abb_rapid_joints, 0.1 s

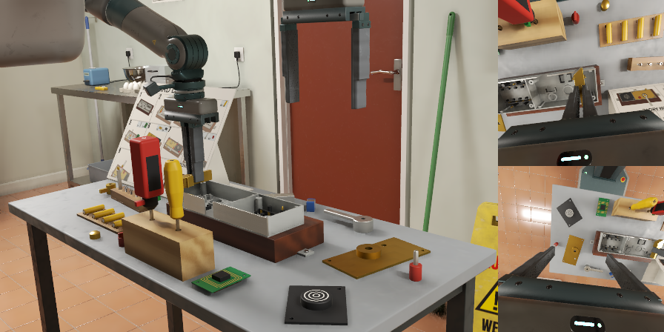R joints 121 29 -137 124 -81 51 -99, 493 -169 296, 0 0 -100, 0 100 0, 128. L joints 82 39 -117 116 -111 64 -97, 489 192 108, 0 -1 -100, -1 100 -1, 8. Torso joints 930. Base. Camera -209 -780 417, 64 73 -24, 74 -67 -5
T_ROB_R: MoveAbsJ [121.1,28.7,-136.8,124.0,-81.1,50.9,-99.3], vmax, fine, tool0;
T_ROB_R: g_MoveTo 128.0;
T_ROB_L: MoveAbsJ [82.1,38.9,-116.8,115.6,-111.1,64.5,-96.7], vmax, fine, tool0;
T_ROB_L: g_MoveTo 7.5;
Set_torso [929.7];
Set_base [0.0,0.0,0.0];

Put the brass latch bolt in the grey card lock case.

T_ROB_L: MoveAbsJ [81.1,38.2,-117.2,114.2,-111.8,64.1,-97.3], vmax, fine, tool0;
T_ROB_L: g_MoveTo 0.0;
Set_base [-0.1,0.0,0.0];
